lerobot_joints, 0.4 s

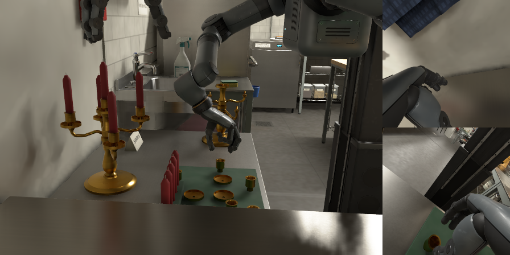R joints 61 30 -91 103 99 -76 -101, 310 -5 896, 0 0 -100, -100 1 0, 41, tips 17 18 124, 26 76 125, 6 76 124, -13 40 67. L joints -15 76 31 126 57 -91 56, 461 490 1261, 0 0 -100, -82 -58 0, 96, tips 17 13 122, 29 -106 123, 6 -107 125, -18 -107 121. Torso joints 816. Base. Camera 321 1035 1280, 8 -95 -30, -100 -8 1
{"right_j1.pos": 60.8, "right_j2.pos": 30.5, "right_j3.pos": -90.6, "right_j4.pos": 102.9, "right_j5.pos": 99.0, "right_j6.pos": -75.5, "right_j7.pos": -100.8, "right_grip.pos": 43, "right_thumb_x.pos": 16.9, "right_thumb_y.pos": 17.9, "right_thumb_z.pos": 123.5, "right_index_x.pos": 26.1, "right_index_y.pos": 75.6, "right_index_z.pos": 124.8, "right_middle_x.pos": 5.6, "right_middle_y.pos": 76.1, "right_middle_z.pos": 124.4, "right_ring_x.pos": -13.1, "right_ring_y.pos": 39.8, "right_ring_z.pos": 66.9, "left_j1.pos": -14.6, "left_j2.pos": 76.4, "left_j3.pos": 30.9, "left_j4.pos": 126.4, "left_j5.pos": 57.2, "left_j6.pos": -91.3, "left_j7.pos": 55.8, "left_grip.pos": 100, "left_thumb_x.pos": 17.0, "left_thumb_y.pos": 12.7, "left_thumb_z.pos": 122.0, "left_index_x.pos": 29.1, "left_index_y.pos": -106.0, "left_index_z.pos": 123.5, "left_middle_x.pos": 5.6, "left_middle_y.pos": -106.9, "left_middle_z.pos": 124.6, "left_ring_x.pos": -18.0, "left_ring_y.pos": -107.0, "left_ring_z.pos": 121.0, "t1.pos": 816.0, "forward.pos": 0.0, "left.pos": 0.0, "turn_left.pos": 0.0}

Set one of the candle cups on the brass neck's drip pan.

{"right_j1.pos": 60.3, "right_j2.pos": 30.0, "right_j3.pos": -90.9, "right_j4.pos": 102.2, "right_j5.pos": 98.4, "right_j6.pos": -75.1, "right_j7.pos": -101.5, "right_grip.pos": 43, "right_thumb_x.pos": 16.8, "right_thumb_y.pos": 18.1, "right_thumb_z.pos": 123.5, "right_index_x.pos": 26.3, "right_index_y.pos": 75.3, "right_index_z.pos": 124.8, "right_middle_x.pos": 5.6, "right_middle_y.pos": 76.1, "right_middle_z.pos": 124.4, "right_ring_x.pos": -13.2, "right_ring_y.pos": 39.7, "right_ring_z.pos": 66.9, "left_j1.pos": -14.6, "left_j2.pos": 76.3, "left_j3.pos": 30.9, "left_j4.pos": 126.4, "left_j5.pos": 57.2, "left_j6.pos": -91.3, "left_j7.pos": 55.7, "left_grip.pos": 100, "left_thumb_x.pos": 17.0, "left_thumb_y.pos": 12.6, "left_thumb_z.pos": 122.0, "left_index_x.pos": 29.1, "left_index_y.pos": -106.0, "left_index_z.pos": 123.5, "left_middle_x.pos": 5.6, "left_middle_y.pos": -106.9, "left_middle_z.pos": 124.6, "left_ring_x.pos": -18.0, "left_ring_y.pos": -107.0, "left_ring_z.pos": 121.0, "t1.pos": 816.0, "forward.pos": 0.0, "left.pos": 0.0, "turn_left.pos": 0.0}
